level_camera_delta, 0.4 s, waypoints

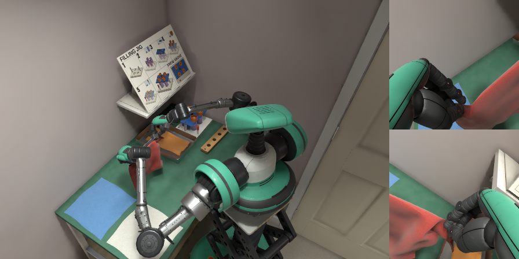R -169 1011 984, -14 99 -6, -88 -10 47, 0, tips 16 49 120, 24 53 124, 5 53 124, -10 43 56, -22 42 51. L -274 1022 832, 0 99 16, 80 10 -59, 0, tips 14 -33 123, 23 -44 124, 4 -43 120, -10 -43 56, -22 -42 51. Base. Camera 1273, 1 70 71, 100 -1 0

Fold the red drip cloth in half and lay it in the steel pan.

R500499500500500500501t502516491i497489495m500490494r500500500l500500501 L500500500500500500500t503476490i495511495m501503498r500500500l501501500 B500500500
